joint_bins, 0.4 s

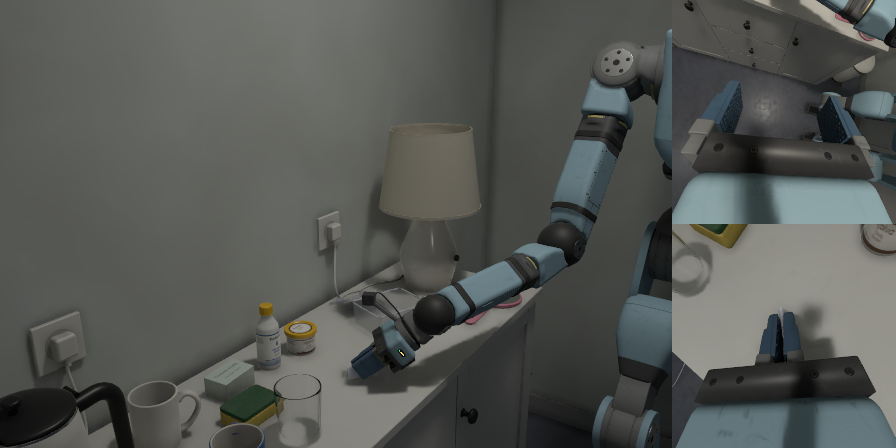R joints 28 5 16 58 -42 -43 -128, 734 -543 33, 53 -61 -59, -76 -65 -1, 5. L joints 38 8 -31 97 64 -87 145, 596 -5 321, 2 -75 -66, -100 -8 5, 94. Torso joints 433. Camera 1607 72 647, -76 -58 -29, -60 80 -3

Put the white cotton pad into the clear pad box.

111 119 152 190 157 68 103 18 128 128 128 127 128 128 128 255 128
